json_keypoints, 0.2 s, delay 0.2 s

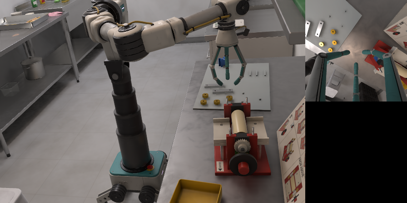R 542 -290 178, 0 1 -100, 8 -100 -1, 47, tips 0 -30 200, 26 15 200, -26 15 199. Base. Camera 590 -1459 727, -26 85 -46, 97 22 -13
{"arm": {"points": [542.2, -291.2, 298.5, 539.2, -256.9, 178.7, 544.4, -323.8, 178.2], "thumb": [0.0, -30.2, 199.7], "index": [26.2, 14.7, 199.7], "middle": [-25.8, 14.6, 199.3]}, "base": [0.0, 0.0, 0.000]}

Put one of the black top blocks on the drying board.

{"arm": {"points": [569.2, -395.4, 319.7, 566.5, -361.8, 199.8, 571.7, -428.9, 199.7], "thumb": [0.0, -30.1, 199.8], "index": [26.4, 14.7, 199.7], "middle": [-26.0, 14.7, 199.3]}, "base": [0.1, 0.0, 0.000]}
